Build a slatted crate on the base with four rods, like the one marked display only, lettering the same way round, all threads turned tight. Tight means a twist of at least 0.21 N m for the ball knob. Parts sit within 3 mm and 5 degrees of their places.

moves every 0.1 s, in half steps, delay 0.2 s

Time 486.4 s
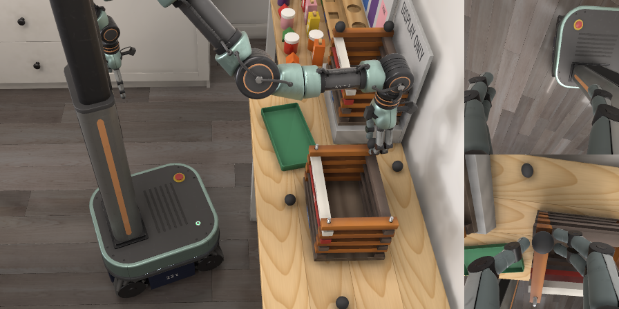C550 R594768483500600500529500404033t500475645i512524646m488525647e514704478 L400844622500600500536500407126t500575645i512426647m488426647e374711607

R496498500500382500500
R496498498501382498500
R498498499501380498500
R499498497500380500500
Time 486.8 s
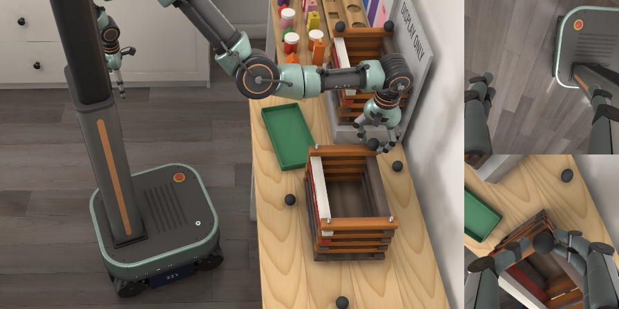C550 R593768483500600500590500457033t500475645i512524646m488525647e514704478 L400844622500600500536500407126t500575645i512426647m488426647e374711607

R499496497498382499500
R498496499500382500500
R498498499500382500500
R500498500500378500500
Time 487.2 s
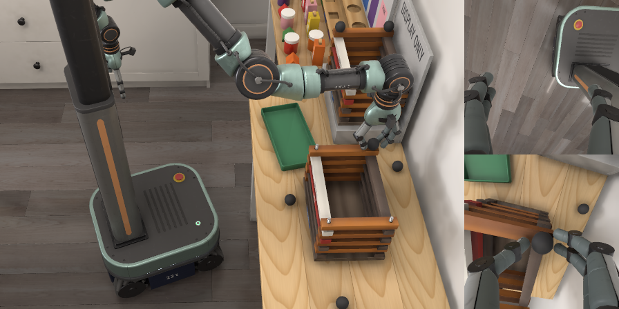C550 R593768483500600500587500548033t500475645i512524646m488525647e514704477 L400844622500600500536500407126t500575645i512426647m488426647e374711607

R498498499500380500500
R498498499500378500500
R500498500500382500500
R500498500501382498500
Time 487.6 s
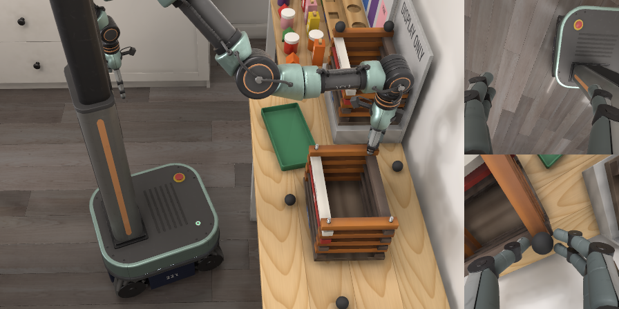C550 R593768482500600500531500595033t500475645i512524646m488525647e514704478 L400844622500600500536500407126t500575645i512426647m488426647e374711607

R499496502501380498500
R497496501498382499500
R499498502498378499500
R499498502500380500500
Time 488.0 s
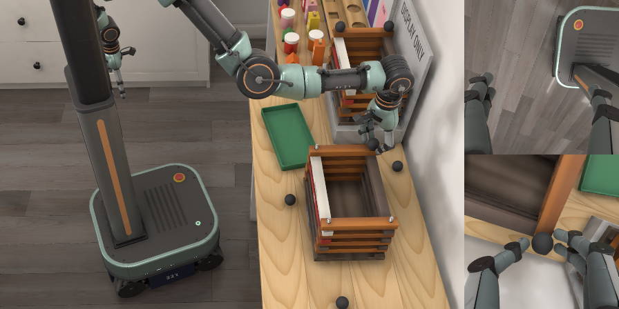C550 R594768482500600500450500586033t500475645i512524646m488525647e514704477 L400844622500600500536500407126t500575645i512426647m488426647e374711607

R499498502500380500500
R499498502500406500500
R499498502500450500500
R497496501500486500500
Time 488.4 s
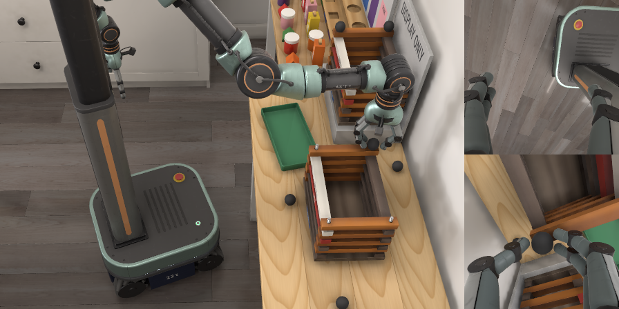C550 R594768483500600500401500514033t500475645i512524646m488525647e515704478 L400844622500600500536500407126t500575645i512426647m488426647e374711607

hold
R497498501
Rt500508500i500492500m500495500
Rt500510500i500490500
Rt500505500i500495500m500495500
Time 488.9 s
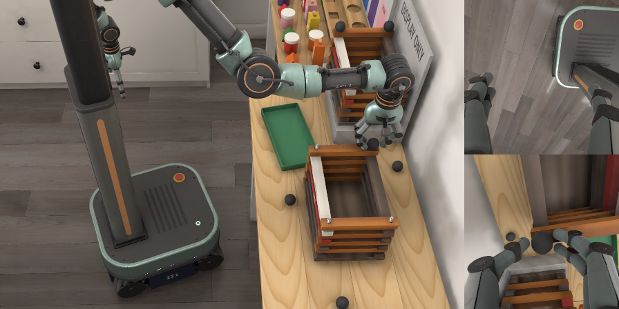C550 R594768483500600500400500508033t500475645i512524646m488525647e515704478 L400844622500600500536500407126t500575645i512426647m488426647e374711607

Rt500499500i500501500m500495500
Rm500495500
Rt500507498i500494499m500496499
Rt500519493i500485496m500489496
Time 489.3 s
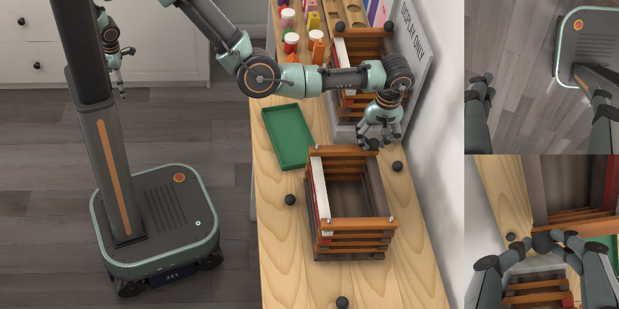C550 R594768483500600500400500508024t500479646i512520647m488519647e515704478 L400844622500600500536500407126t500575645i512426647m488426647e374711607

Rt500521492i500485495m500488495
R497498501500524500500t500521491i500484494m500487494
R497496501500570500500i500483493m500486494
R497496501500604500500i500484494
